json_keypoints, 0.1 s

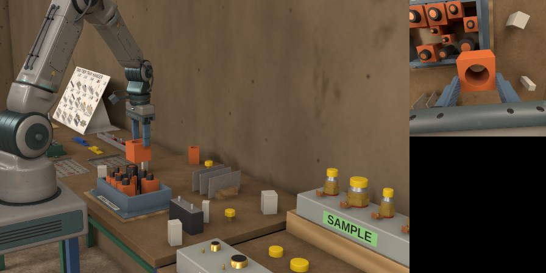R 478 192 161, 1 0 -100, -2 100 0, 59. Base. Camera -293 -1347 629, 53 81 -26, 84 -55 1
{"arm": {"points": [476.6, 191.6, 280.7, 479.0, 152.3, 160.7, 477.8, 231.0, 160.7]}, "base": [0.0, 0.0, 0.000]}

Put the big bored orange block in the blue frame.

{"arm": {"points": [446.4, 171.5, 279.6, 448.0, 136.9, 159.7, 446.9, 205.7, 159.5]}}
